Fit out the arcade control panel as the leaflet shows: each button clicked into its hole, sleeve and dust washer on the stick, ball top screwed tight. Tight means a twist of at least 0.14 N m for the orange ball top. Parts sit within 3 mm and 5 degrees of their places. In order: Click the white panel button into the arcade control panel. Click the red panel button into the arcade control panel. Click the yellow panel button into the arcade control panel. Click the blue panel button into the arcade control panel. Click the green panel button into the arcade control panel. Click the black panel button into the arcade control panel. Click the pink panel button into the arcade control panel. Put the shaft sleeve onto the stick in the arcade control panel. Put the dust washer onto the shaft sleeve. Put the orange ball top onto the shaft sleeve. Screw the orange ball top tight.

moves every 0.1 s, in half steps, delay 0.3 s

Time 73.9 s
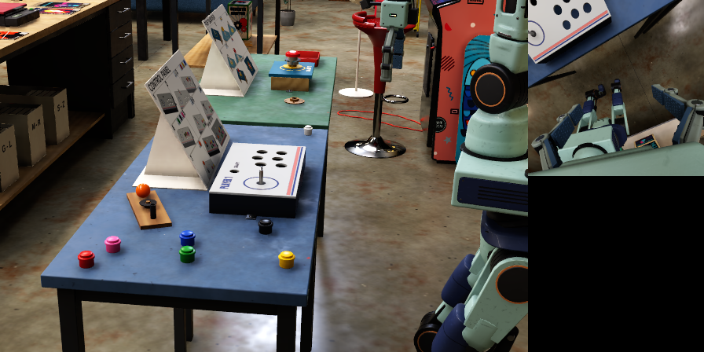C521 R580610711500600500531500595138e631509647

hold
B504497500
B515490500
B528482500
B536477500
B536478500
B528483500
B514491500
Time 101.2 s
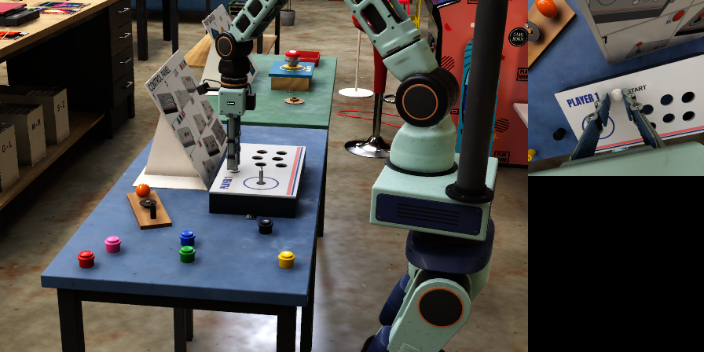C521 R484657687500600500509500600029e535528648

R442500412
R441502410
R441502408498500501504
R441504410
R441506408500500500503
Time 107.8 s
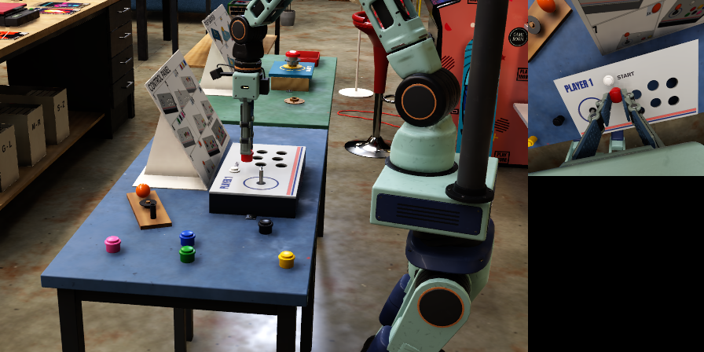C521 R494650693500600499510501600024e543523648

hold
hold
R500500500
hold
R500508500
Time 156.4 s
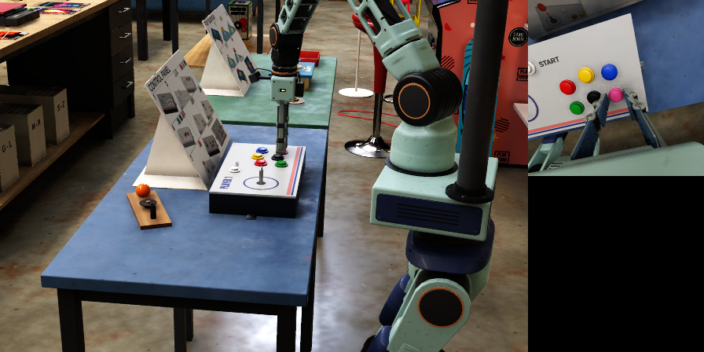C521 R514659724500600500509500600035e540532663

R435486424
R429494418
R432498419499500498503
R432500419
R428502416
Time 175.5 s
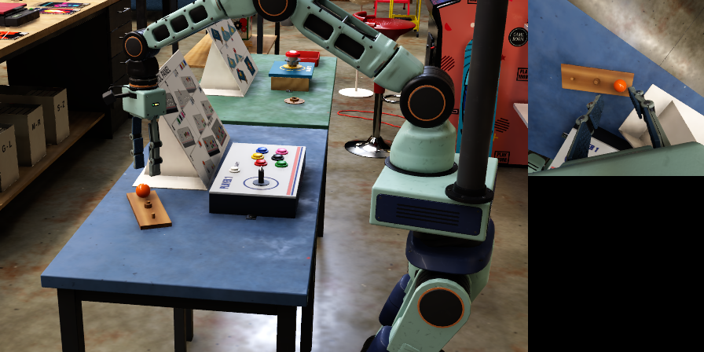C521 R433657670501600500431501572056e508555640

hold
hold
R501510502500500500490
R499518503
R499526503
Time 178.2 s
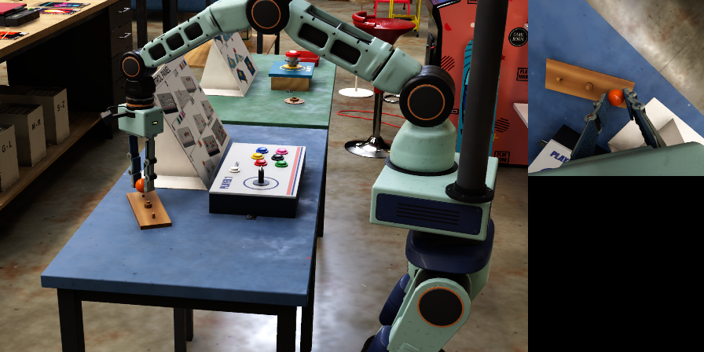C521 R431666671500600500422500562033e505560642

R594464497499472498500
R596468498499472498500
R596472498499470498500
R596472498499472498500
R596474498501472497500
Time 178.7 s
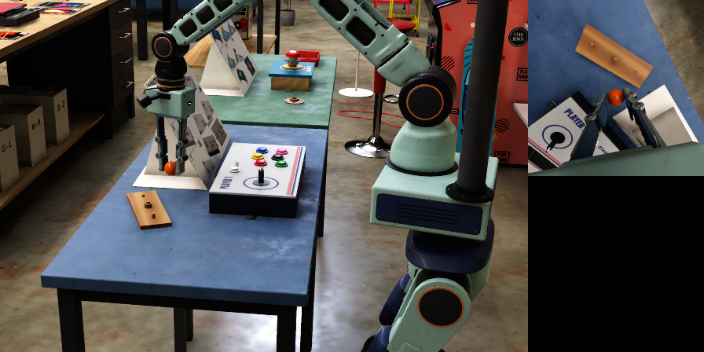C521 R451655670499600500408499540033e519540642

R599476499501472497500
R596476498499472498500e567458487
R596478498499472498500
R596484498499472498500
R588492499499472498500
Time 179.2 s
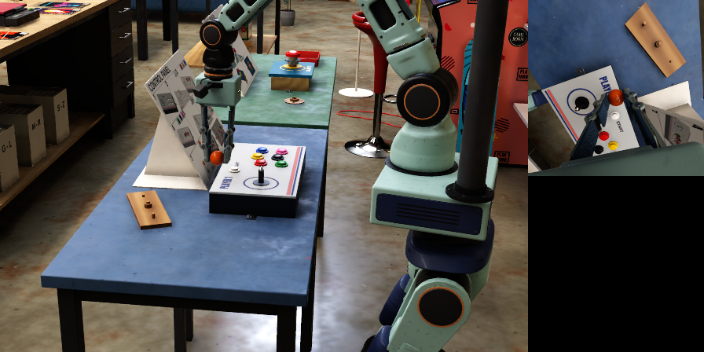C521 R478648669499600501401499513033e539524641

R565504498499472498500
R538512500501474497500
R517510501501484497500
R504504501499496498500
hold
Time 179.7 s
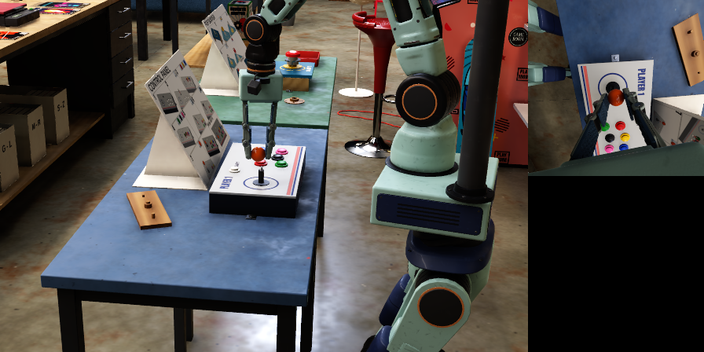C521 R501646669499600500401499486033e556515638

hold
R499506498
R499512498
R499512498
R499510498
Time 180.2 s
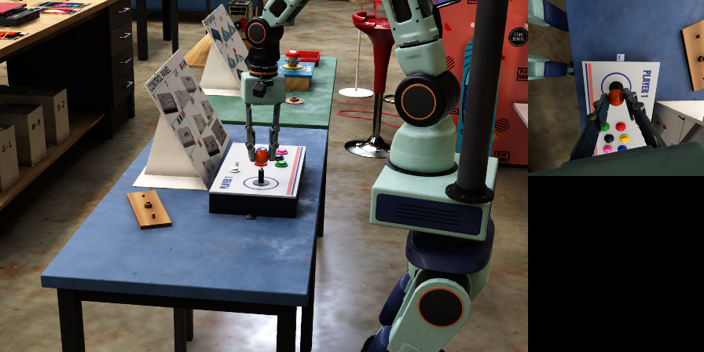C521 R502647669500600500402500482033e556515638

R500510500
R500510500
hold
hold
R499504498500544500500
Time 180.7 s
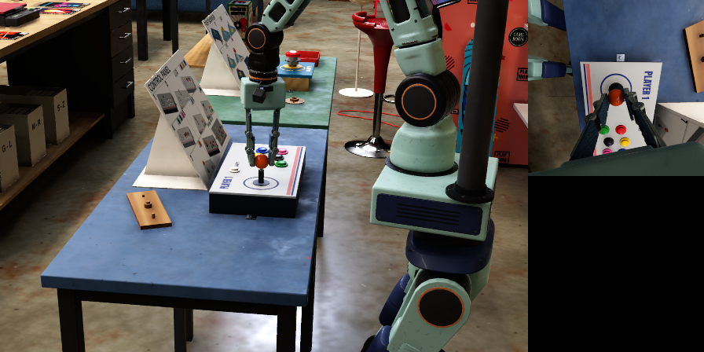C521 R502650669500600500402500482033e554516639

R499504498500588500500
R499504498500604500500
R500504500498604501500
R500504500498606501500
R499504498499604498500
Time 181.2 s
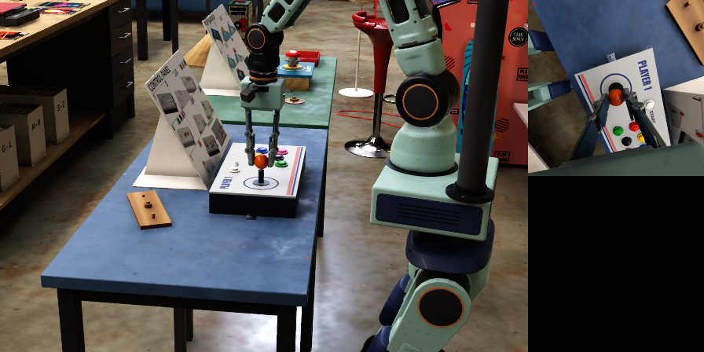C521 R502650669500600500403500524033e553516638

R499504498499604498500
R500504500499606498500
R500504500497606499500
R500504500498608501500e485504480
R500504500500604500500
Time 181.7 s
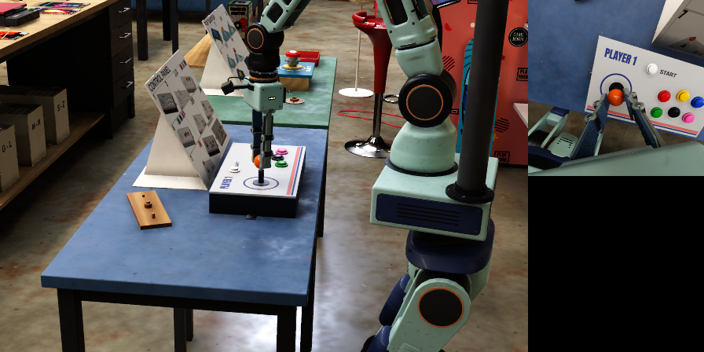C521 R502650669500600500466500594033e551516634

R499504498499604498500
R500504500497606499500
R500504500498606501500
R499504498500606500500
R499504498500606500500
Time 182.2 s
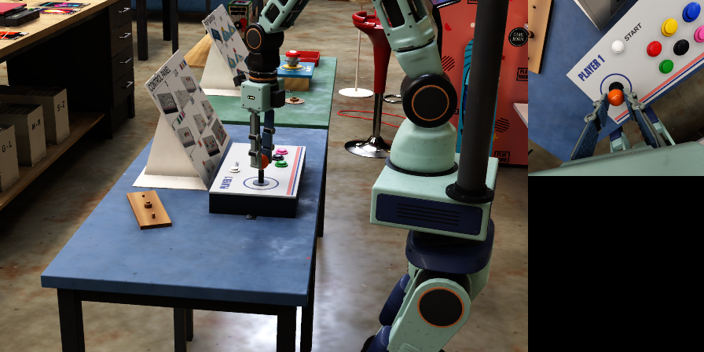C521 R502650669500600500561500580033e548517629

R499504498498604501500
R499504498500606500500
R499504498500606500500
R499504498500604500500e477512469
R499504498500606500500
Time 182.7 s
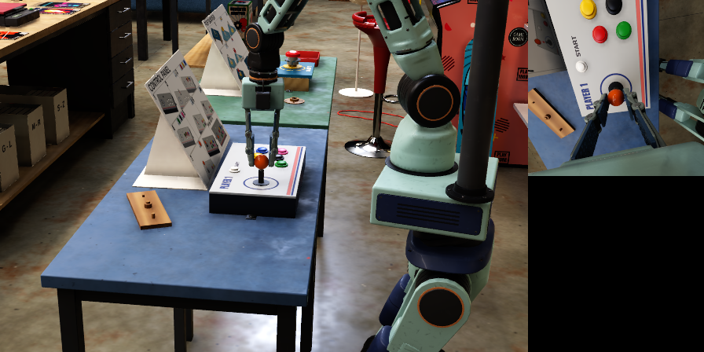C521 R502650669500600500600500492033e545518624

R499504498500604500500
R499504498500606500500
R499504498500606500500
R499504498500604500500e470524459
R499504498499598498500
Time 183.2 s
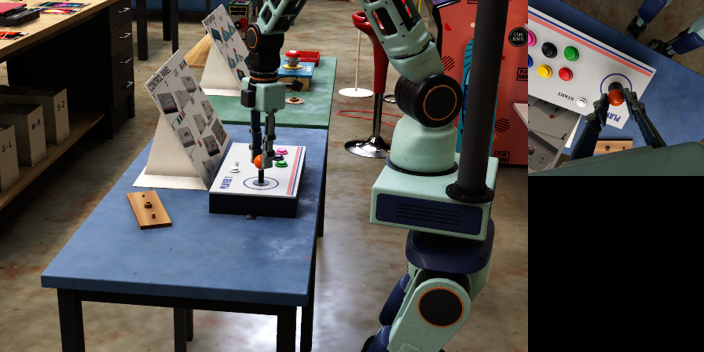C521 R502650669500600500556500417033e540521616

R499504498499562498500
hold
hold
hold
R499504498500502500510
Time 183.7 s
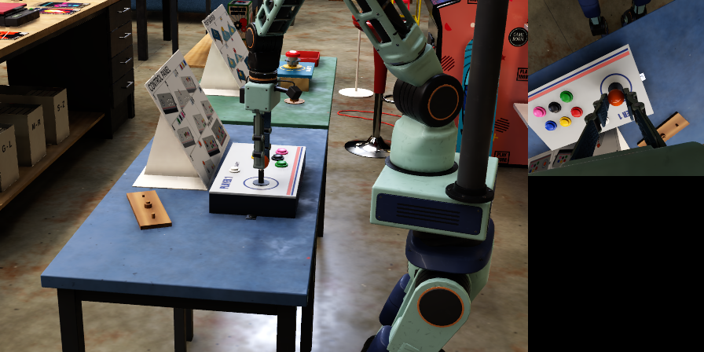C521 R502650668500600500474500404033e534526607

hold
hold
hold
R500500500500476500500
R500500500500434500500
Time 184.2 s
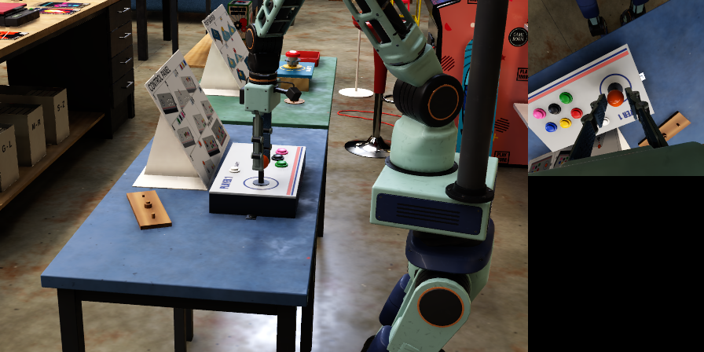C521 R502650668500600500473500404043e533526607

R501500502498404501500
R501498502498396501500
R498498501500396500500
R499498498501396502500
R500500500501396502500
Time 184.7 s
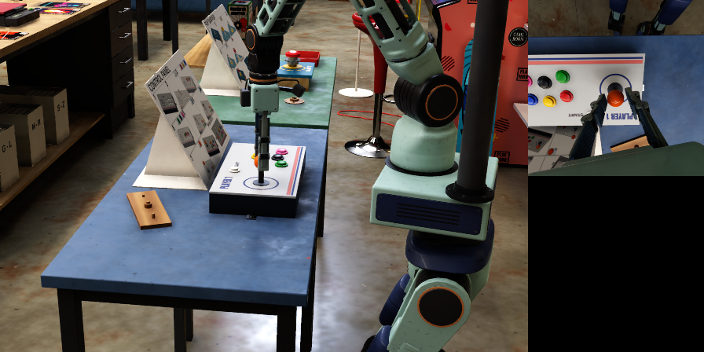C521 R502651668500600500525500403043e536523612

R501500502500396500500
R500500500500396500500
R500498500500398500500
R502498499500396500500
R500500500500396500500
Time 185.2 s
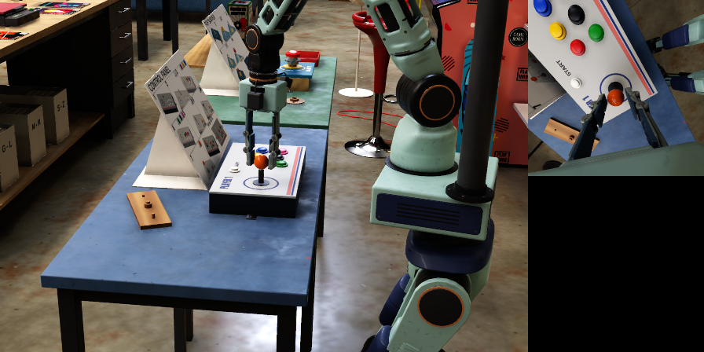C521 R502650668500600500595500469043e542519621

R500500500500398500500
R500500500500398500500
R500500500500396500500
R500500500500398500500e510498511
R500500500500396500500
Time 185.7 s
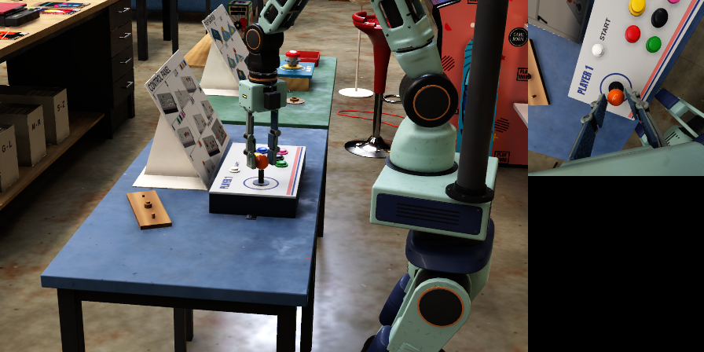C521 R502650668500600500578500562043e547517628

R499500498500396500500
R500500500500396500500
R500500500500396500500
R500498500498396501500
R500498500498396501500
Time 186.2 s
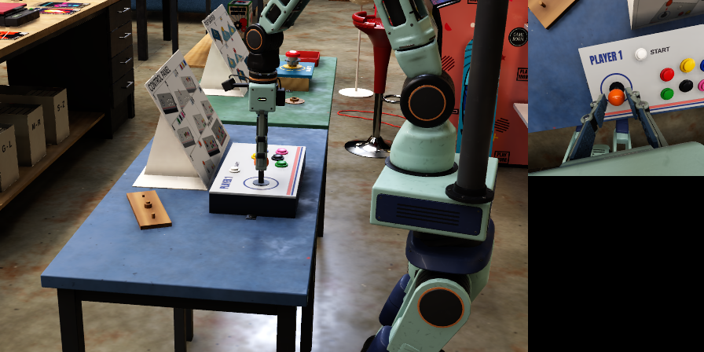C521 R502650668500600500490500600043e550517632

R500500500501398502500
R500500500501398502500
R500500500500396500500
R500500500500396500500
R500500500500420500500
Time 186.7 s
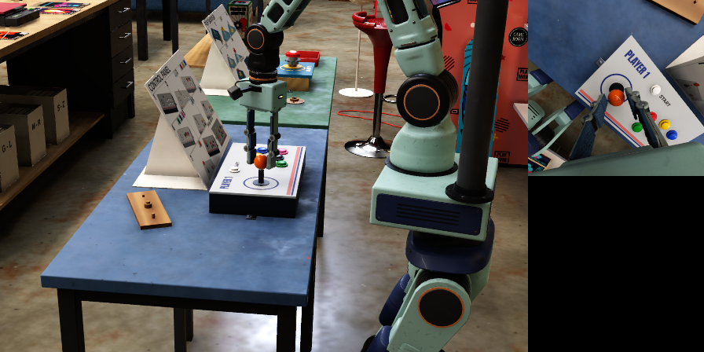C521 R502650668500600500417500556043e552516637

R500500500501460502500
R500500500
hold
R500500500500502500460
R500500500500502500460
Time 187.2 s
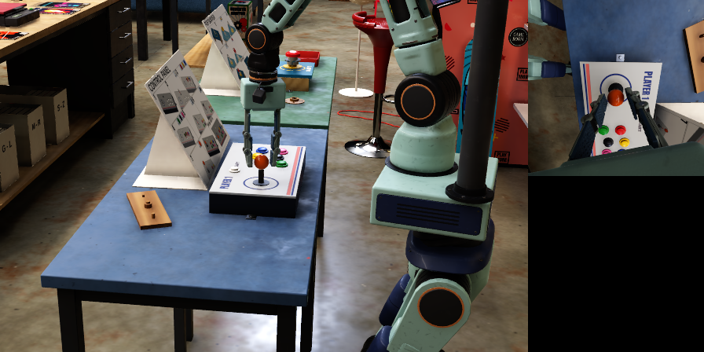C521 R502650668500600500402500481043e554516640

R500500500500500500460
R500500500500500500466
hold
hold
R500500500500524500500e492500490
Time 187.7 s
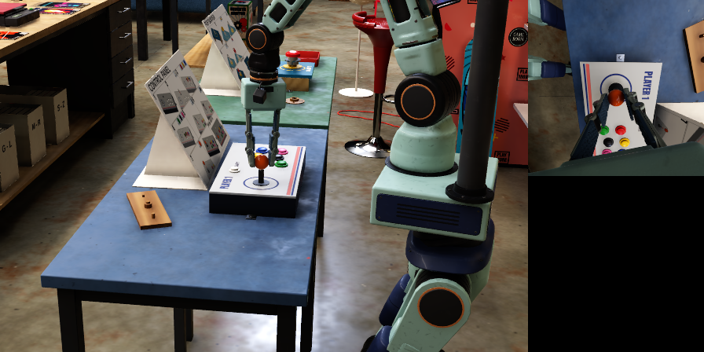C521 R502650668500600500402500482033e554516640

R500500500499566498500
R500500500499594498500
R500500500499602498500
R500500500499604498500
R500500500499604498500
R502500499499604498500
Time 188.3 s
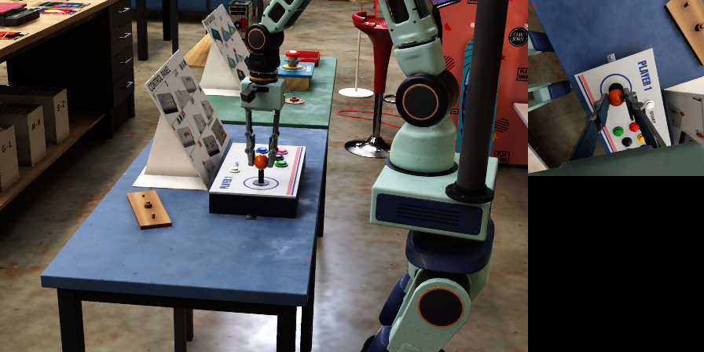C521 R502650668500600500403500525033e553516638

R502500499497604499500
R502500499497604499500
R502500499497606499500
R502500499497604499500
R501500497497602499500
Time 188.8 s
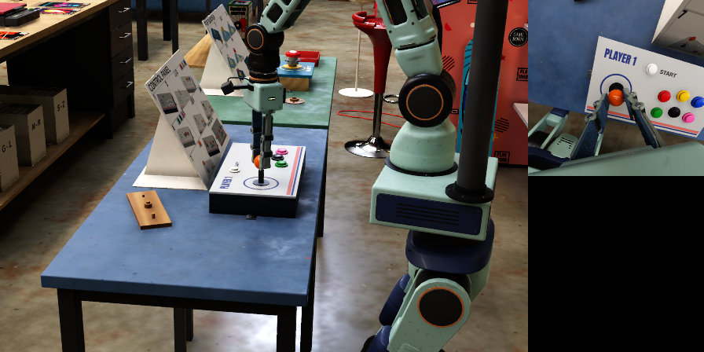C521 R501650668499600501458499591033e551516634

R501500497497604499500
R501500497497604499500
R501500497498602501500e484506478
R501500497498604501500
R501500497498604501500
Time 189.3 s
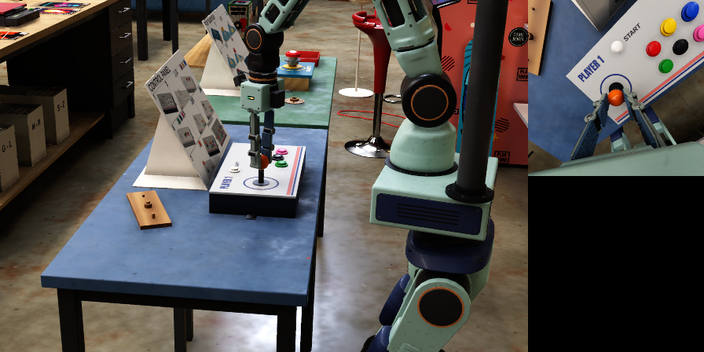C521 R501650669500600501562499579033e548517629

R501500497498602501500
R501500496498604501500
R499500496500606500500
R499500496500604500500
R499502496501602502500
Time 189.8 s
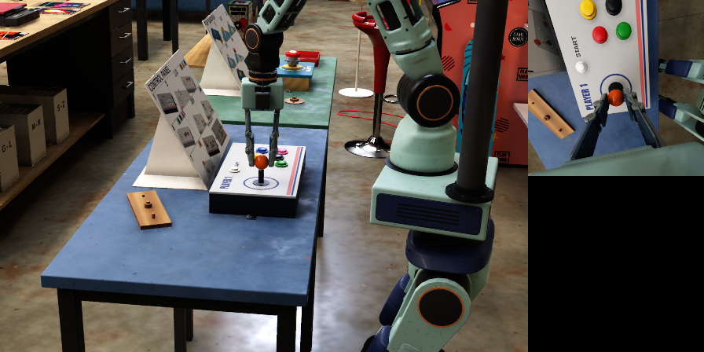C521 R502650669501600500600499492033e544518623

R499502496500604500500e480514464
R499502496500604500500
R497502499500604500500
R497502499500604500500
R497502499500580500500
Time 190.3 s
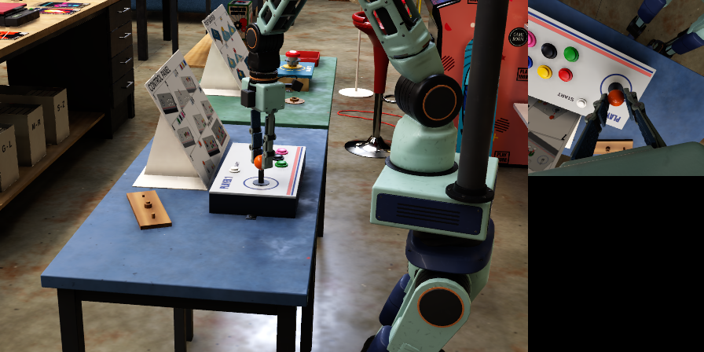C521 R502650669500600500547500412033e539521616

R497502499500538500500
hold
hold
R497502499500498500510
hold
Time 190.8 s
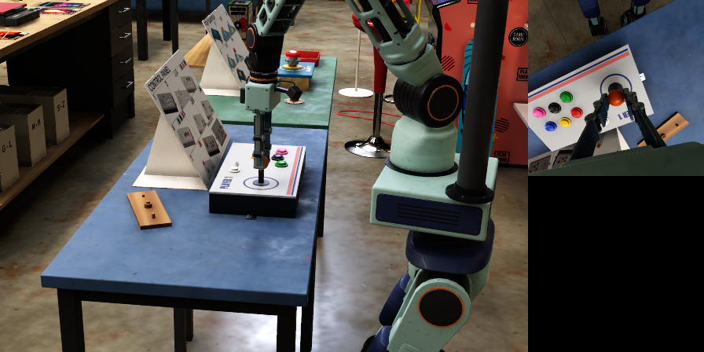C521 R502650668500600500473500404033e534525608

hold
hold
R501500502500492500500
R500500500500456500500
R500500500500416500500
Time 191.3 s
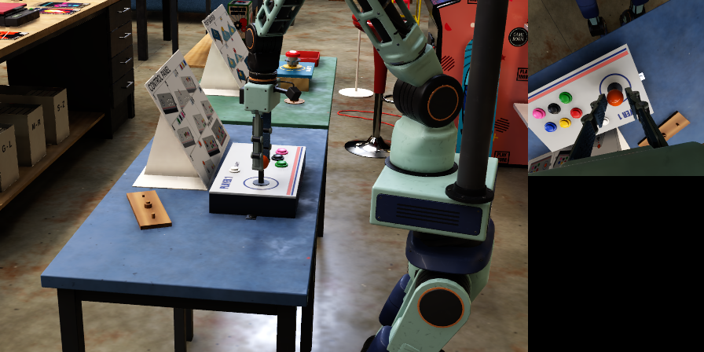C521 R502650668500600500473500404043e534525608

R500498500500400500500
R500498500500396500500
R500500500500398500500
R500500500500396500500
R500500500500396500500
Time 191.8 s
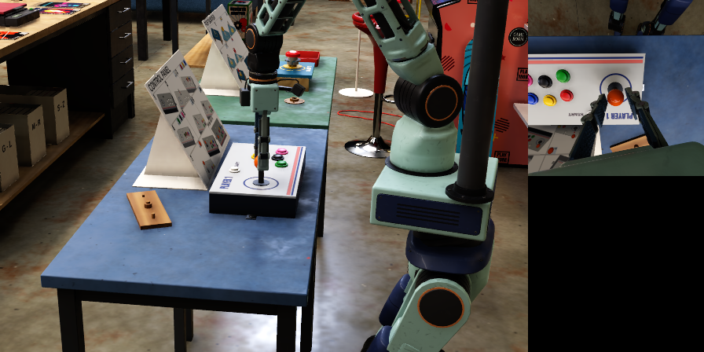C521 R502650668500600500525500403043e538522614

R500500500500398500500e514492523
R500500500498398501500
R500500500498396501500
R501498502500396500500
R500498500501396502500
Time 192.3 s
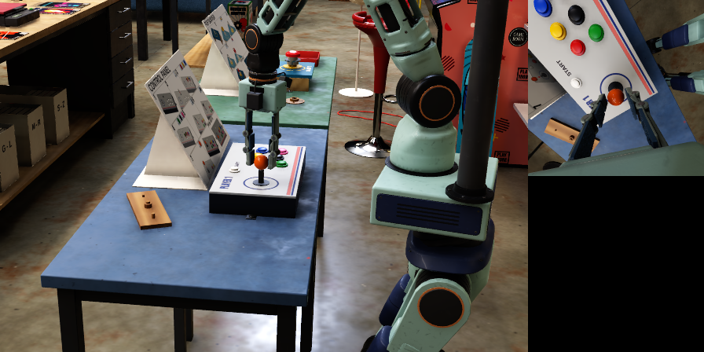C521 R502650668500600500595500468043e543519622

R500500500501396502500
R502500499500396500500
R500500500500396500500
R500500500500396500500
R500500500500396500500
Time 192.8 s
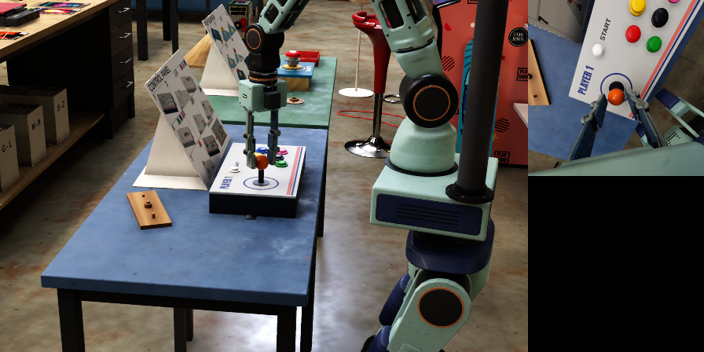C521 R502650668500600500579500562043e547517628

R500500500500398500500
R500500500500396500500
R500500500501396502500e507498508
R500500500501396502500
R500500500500398500500
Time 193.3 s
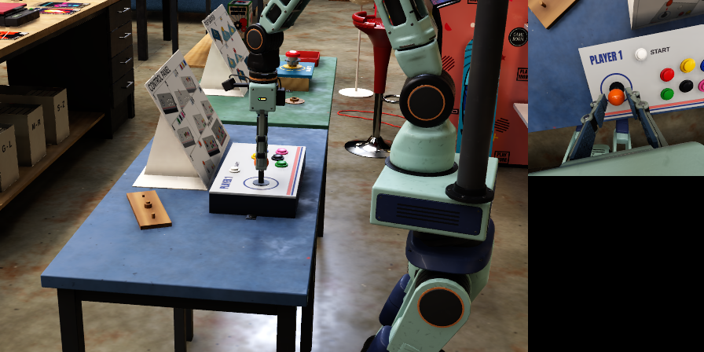C521 R502650668500600500490500600043e550517633

R500500500500396500500
R500500500500398500500
R500500500500396500500
R500500500501404502500
R500500500501440502500
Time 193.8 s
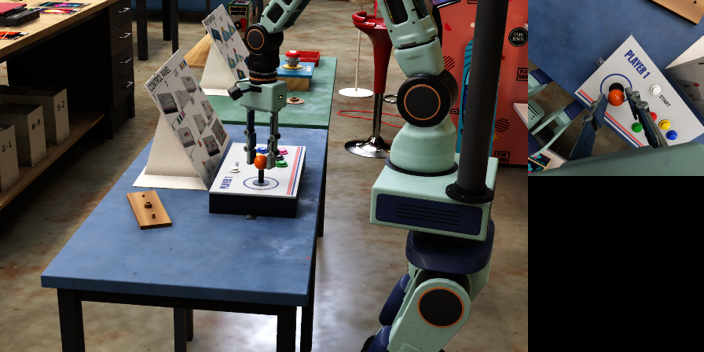C521 R502650668500600500417500555043e552516637

R502500499500480500500
hold
R500500500500500500460
R500500500500502500460
R500500500500502500460
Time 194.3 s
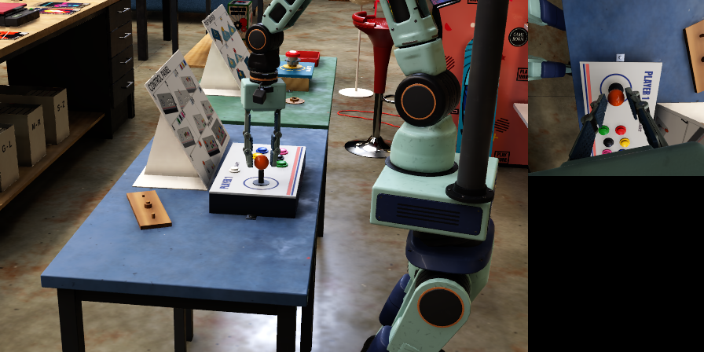C521 R502650668500600500402500482043e554516640

R500500500500500500466
R500500500500506500500
R500500500500544500500
R500500500500584500500
R500500500500602500500
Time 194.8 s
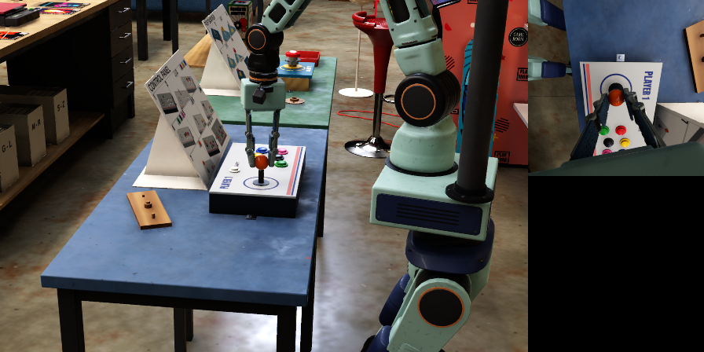C521 R502650668500600500402500482033e554516640

R500500500499604498500
R500500500499606498500
R502500499500604500500
R502500499500604500500
R502500499497602499500
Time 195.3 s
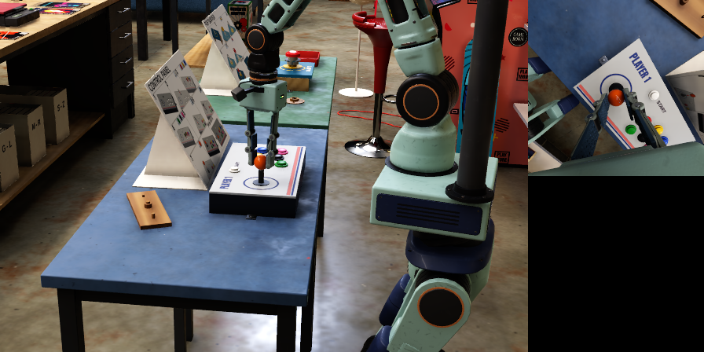C521 R502650668500600500414500552033e552516637

R502500499497604499500e485504480
R502500499499604498500
R501500497499604498500
R501500497497606499500
R501500497498606501500
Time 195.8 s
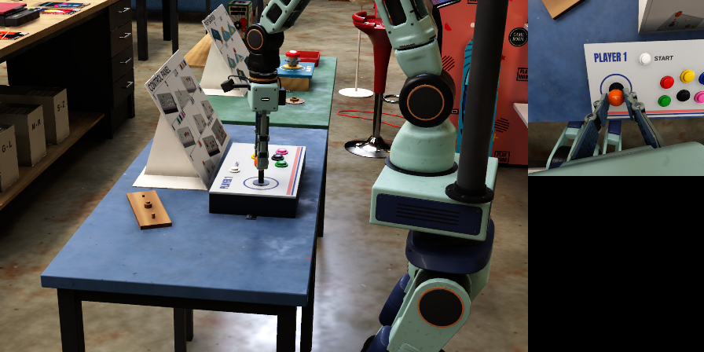C521 R501650669500600500496500600033e550516633

R501500497498604501500
R501500497498602501500
R501500497498602501500
R501500497498604501500
R501500497498604501500
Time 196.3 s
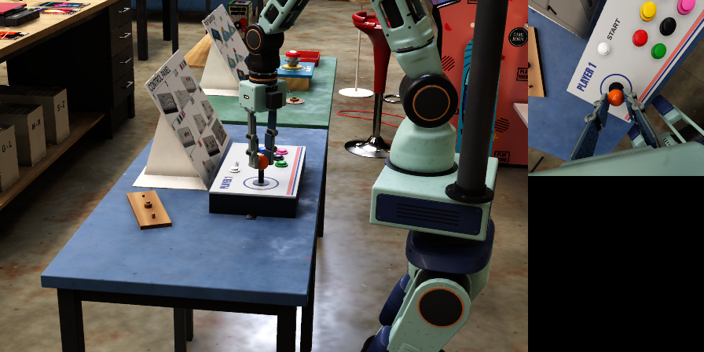C521 R502650669500600501582500557033e547517627

R499500498498604501500
R499500496500604500500e479510469
R499500496500604500500
R499500498500604500500
R499502498500604500500
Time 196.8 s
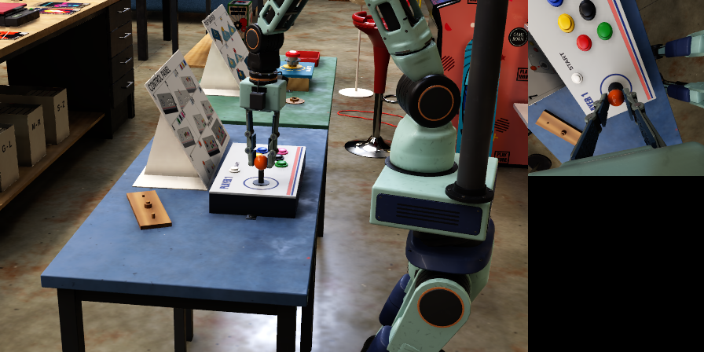C521 R502650669500600500593500463033e543519622

R499502498500604500500
R497502499500604500500e474522460
R497502499500596500500
R497502499500558500500
R497502499500520500500
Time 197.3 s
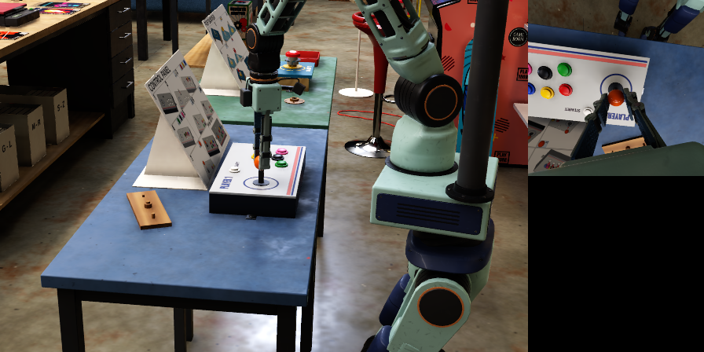C521 R502650669500600500529500404033e538522613

hold
hold
R497502499500498500511
hold
hold
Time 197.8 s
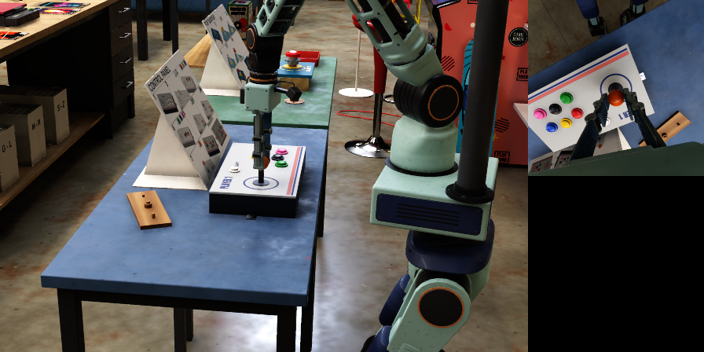C521 R502650668500600500472500404033e534526608

hold
R501498502500492500500
R500498500500456500500
R500500500500416500500
R503500501500400500500
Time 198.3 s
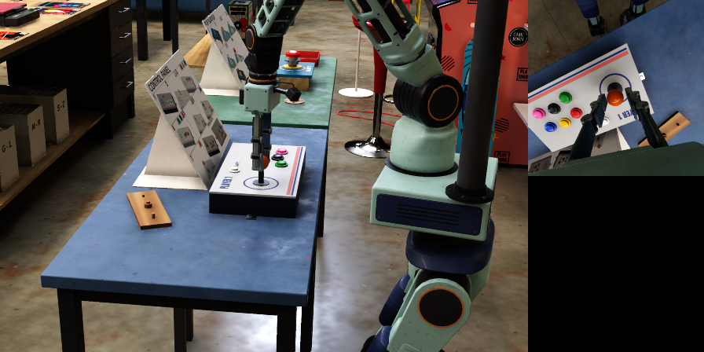C521 R502650668500600500473500404044e534526608

R501500502500396500500
R500500500500396500500
R499500498500396500500
R500500500500396500500
R500498500500394500500
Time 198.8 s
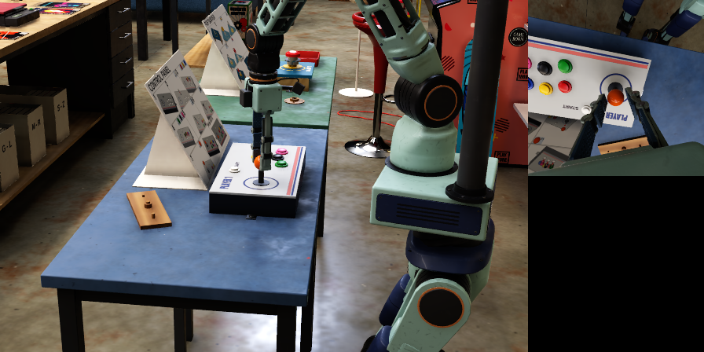C521 R502650668500600500543500410044e539522615

R500498500500396500500
R500500500500398500500
R500500500500396500500
R500500500500396500500
R502500499500396500500
